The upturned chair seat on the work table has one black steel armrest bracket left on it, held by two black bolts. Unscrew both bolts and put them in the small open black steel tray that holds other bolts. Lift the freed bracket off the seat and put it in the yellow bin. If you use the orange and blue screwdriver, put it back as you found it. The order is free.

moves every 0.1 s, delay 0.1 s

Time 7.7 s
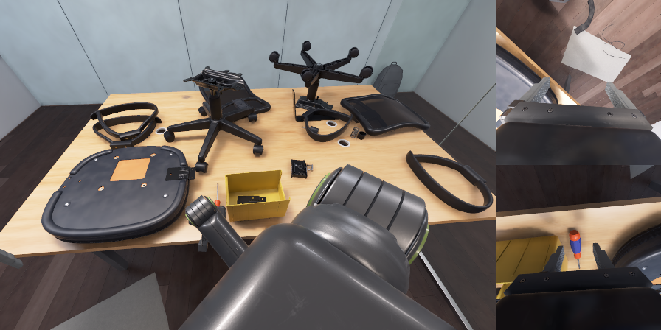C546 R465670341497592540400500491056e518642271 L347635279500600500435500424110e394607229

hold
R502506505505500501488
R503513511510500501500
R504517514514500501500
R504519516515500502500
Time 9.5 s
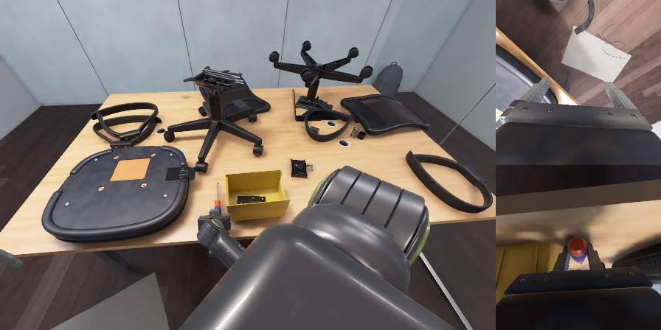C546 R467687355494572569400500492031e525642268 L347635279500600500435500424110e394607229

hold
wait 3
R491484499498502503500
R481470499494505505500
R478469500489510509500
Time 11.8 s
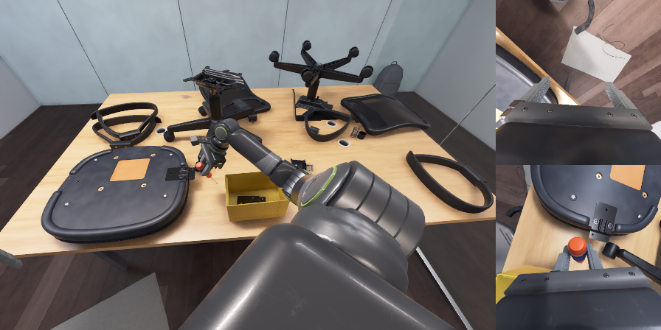C547 R454647383444583495466483593030e540617339 L348635279500600500435500424110e394607228

R517496525484516514500
R516498520486513511500
R513500513490509509500
R507504506495505505500
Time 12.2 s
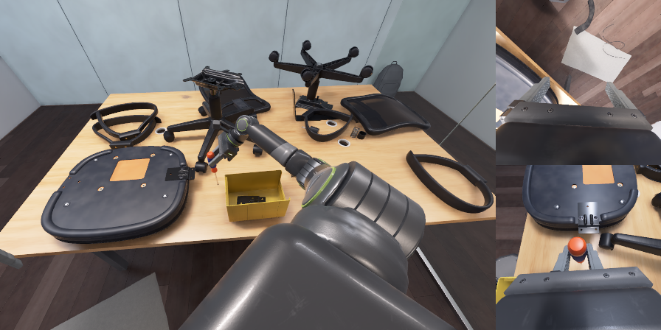C547 R461647392429570491487499599030e548612342 L347635279500600500435500424110e393607228

R502507501
R500505498
hold
hold
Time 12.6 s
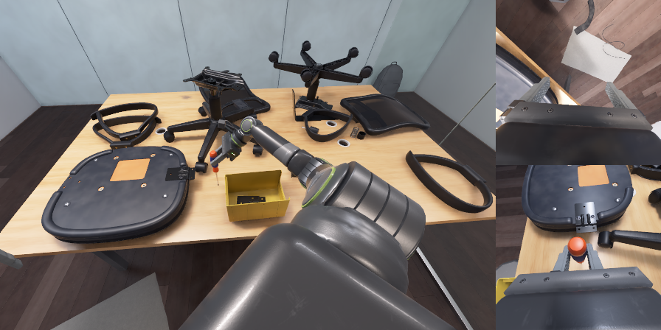C546 R461648394428569491488500599030e548612343 L347635279500600500435500424110e393607229

hold
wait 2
R500503498500500500509
R500502499
R500501498
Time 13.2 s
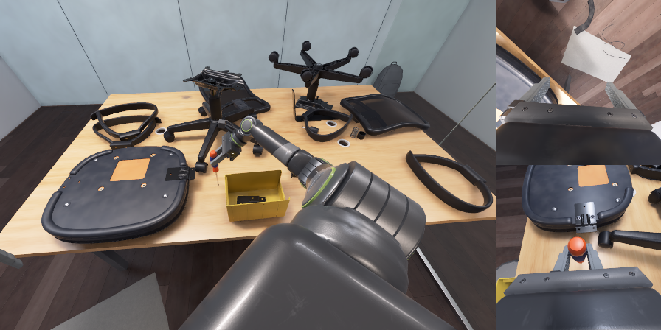C546 R461648394428569491488501599030e548612342 L347635279500600500435500424110e393607229

R501501498
R509502499501500499500
R517503500
R522504500501500497500
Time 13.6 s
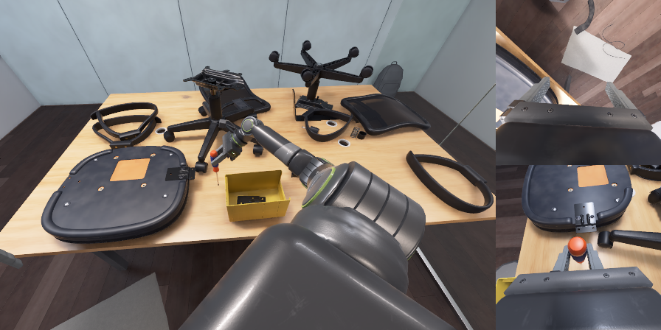C547 R464648394428569492489500599031e552611342 L347635279500600500435500424110e394607228

R523506501501500495500
R518506500501500493500
R512505500501500492500
R509504499501500492500
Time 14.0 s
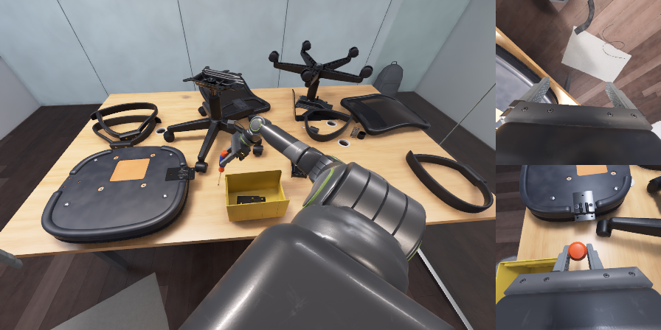C547 R472650394432573492489500599031e555609342 L347635279500600500435500424110e393607228

R509503499501499492500
R510504499501499492500
R510503500501500493500
R509503500501500493500
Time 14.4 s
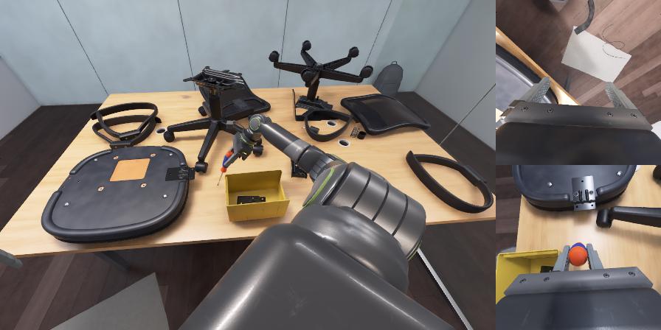C547 R476651395441580493488501599031e556609342 L347635279500600500435500424110e393607228

R509503499501500493500
R509503499501500493500
R509503499501500493500
R506502499501500495500
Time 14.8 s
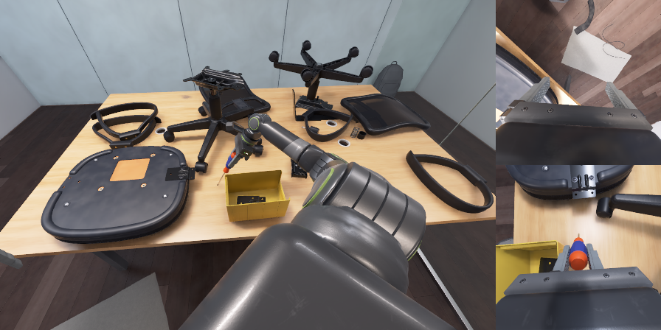C547 R480653395449586494489500599031e556608343 L347635279500600500435500424110e393607228

R503501499501500496500
hold
hold
hold
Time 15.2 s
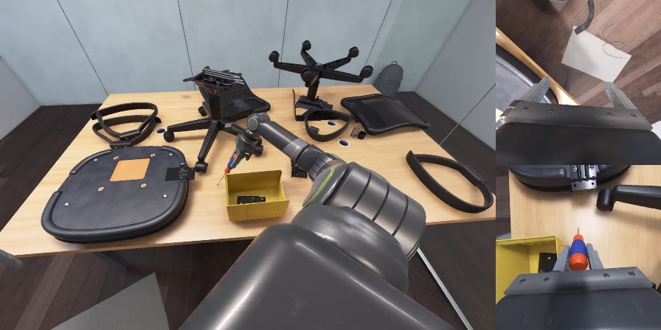C547 R481654395453588495489500599031e555609343 L347635279500600500435500424110e393607228

hold
hold
R496489494502501500490
R491477490505503499500
R486465486508504499500
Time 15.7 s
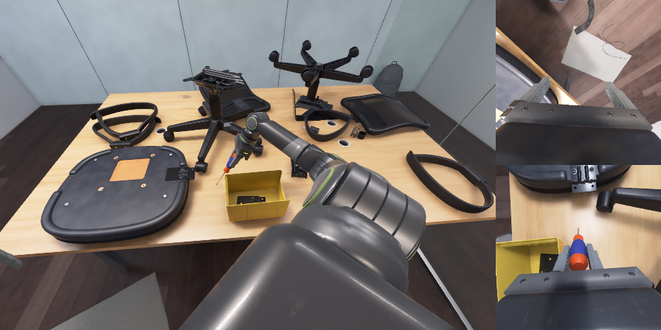C547 R479649393454589499491497600031e557608342 L347635279500600500435500424110e393607228

R482459482509505499500
R478458481509506498500
R473461483508506496500
R466469487505507493500
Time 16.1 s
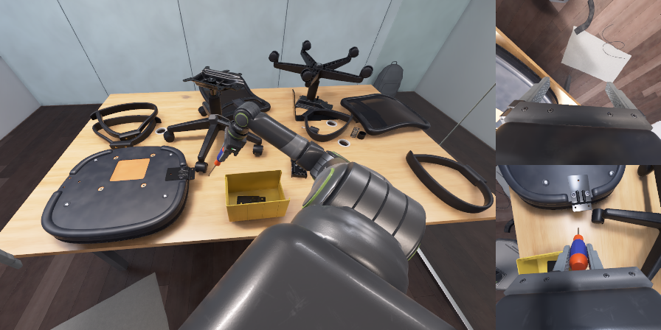C547 R469632387458589515499483599031e552608344 L347635279500600500435500424110e393607228

R459478491502508490500
R455487494499508488500
R453492496497508487500
R452495498495508487500
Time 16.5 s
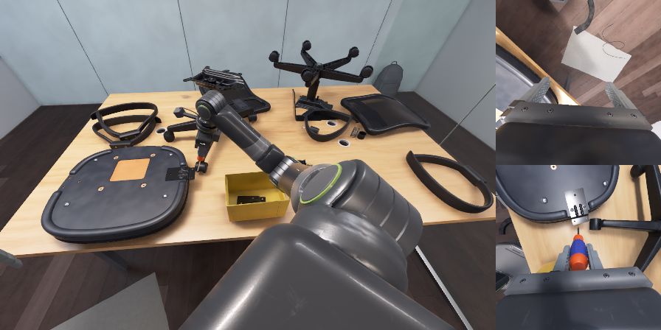C547 R451626384476595518509483598031e518613343 L348635279500600500435500424110e394607228

R453496499495507486500
R457498501495505486500
R461499501495504488500
R473500501497503491500
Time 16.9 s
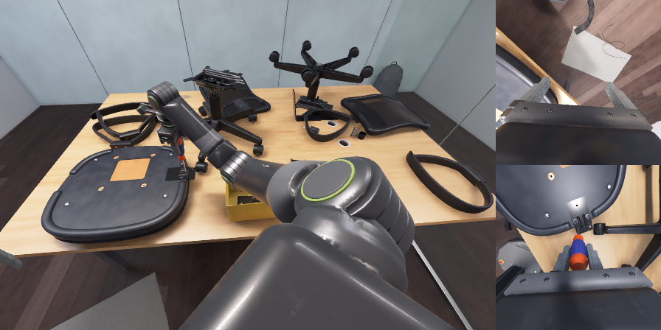C547 R432625386497599511515489598031e488602341 L348635279500600500435500424110e394607228

R484500500498501495500
R494500499499500498500
R499499499
hold
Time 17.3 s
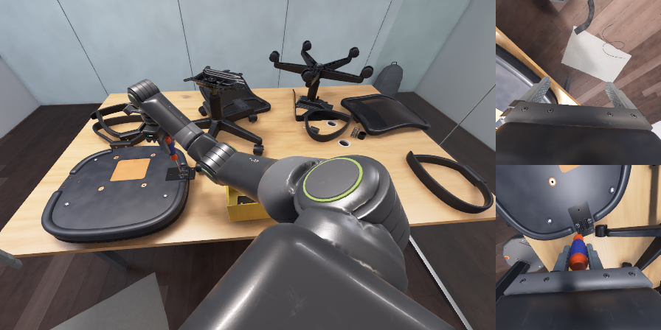C547 R427625386502599510516490598031e482597340 L348635279500600500435500424110e394607228

L501499499
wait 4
R501499498
hold
hold
hold
R500505499
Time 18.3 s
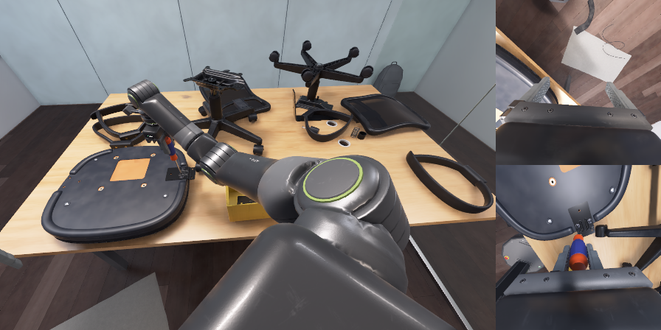C547 R427625386502600510516490598031e482597340 L348635279500600500435500424110e394607228

R499511499
R500510499500499500500
R501505499
R501502498
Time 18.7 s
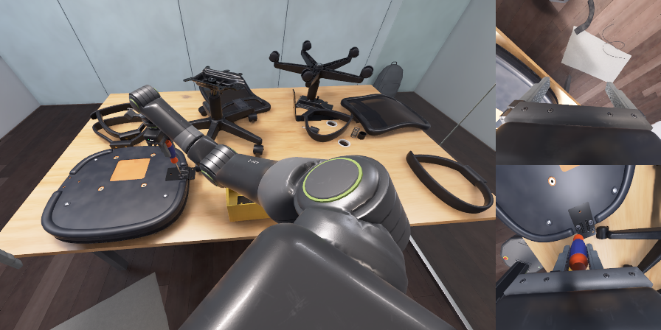C547 R427629386502600510515490598031e482599339 L348635279500600500435500424110e394607228

hold
hold
R501500499
hold
hold
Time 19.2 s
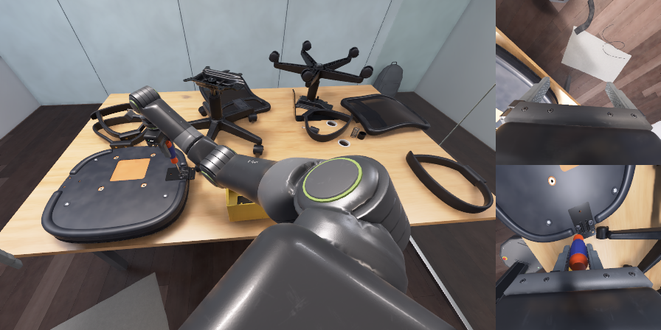C547 R426630386502599510515490598031e481599339 L348635279500600500435500424110e394607228

R503500499
R505500499
R506500499
R505500500
hold
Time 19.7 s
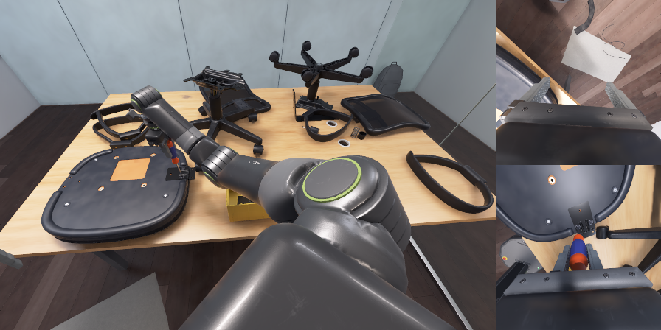C547 R428629386501599510515490598031e483600339 L348635279500600500435500424110e394607228

R502500499
R501500498
R500500497
R500500496
